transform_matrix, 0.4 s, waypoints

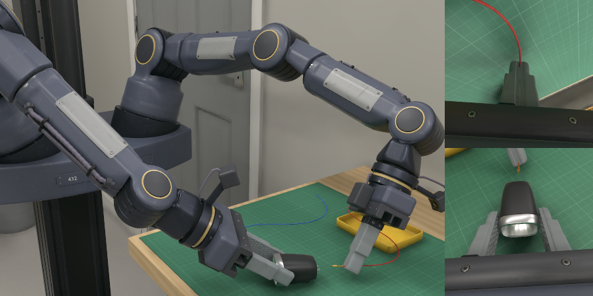R 650 70 26, 39 74 -54, 88 -47 0, 44. L 704 166 24, 5 -57 -82, 82 -44 36, 0. Camera 1141 -358 442, -78 52 -34, 56 83 0
right matrix: 0.252 0.884 0.393 0.650 0.479 -0.467 0.743 0.070 0.841 0.001 -0.542 0.026; gripper: 0.044
left matrix: 0.567 0.822 0.053 0.704 0.691 -0.439 -0.575 0.166 -0.449 0.363 -0.817 0.024; gripper: 0.000

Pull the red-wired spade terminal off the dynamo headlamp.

right matrix: 0.251 0.885 0.393 0.650 0.480 -0.466 0.743 0.070 0.841 0.002 -0.542 0.026; gripper: 0.034
left matrix: 0.567 0.822 0.054 0.704 0.691 -0.439 -0.574 0.166 -0.448 0.363 -0.817 0.024
